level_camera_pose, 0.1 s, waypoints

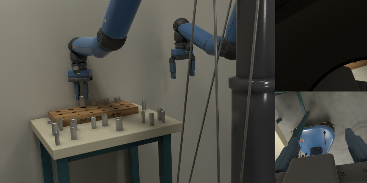R 200 218 1480, 0 100 0, 90 0 44, 94. L -258 279 1377, 0 100 0, 99 0 -17, 25. Base. Camera 358, -1 19 98, 100 5 0
R550554620500600500590500544094 L435570594500600500599500483025 B500500500

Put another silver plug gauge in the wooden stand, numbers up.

L435576595499600500599501484000
